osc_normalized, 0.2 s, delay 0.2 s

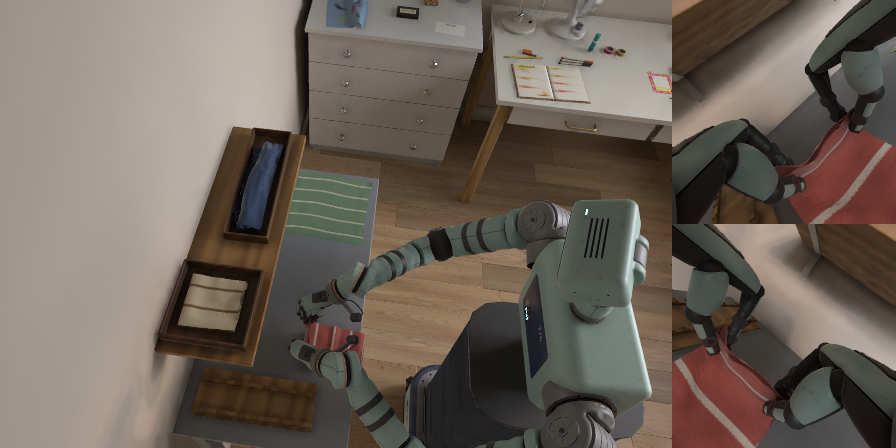R 607 -55 868, 21 23 -95, 96 12 24, 0, tips 14 26 104, 17 38 104, 5 37 105. L 612 30 870, 18 -25 -95, -94 23 -24, 0, tips 14 -26 105, 17 -36 103, 6 -37 105. Base. Camera 515 457 2111, 3 -55 -83, -99 -11 4

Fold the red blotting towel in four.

[0.055, -0.002, -0.055, 0.003, 0.019, 0.001, 1.00, 0.000, 0.000, 0.000, 0.000, 0.000, 0.000, 0.000, 0.000, 0.000, 0.055, -0.007, -0.058, 0.008, 0.017, -0.015, 0.99, 0.000, 0.000, 0.000, 0.000, 0.000, 0.000, 0.000, 0.000, 0.000, 0.000, 0.000, 0.000]
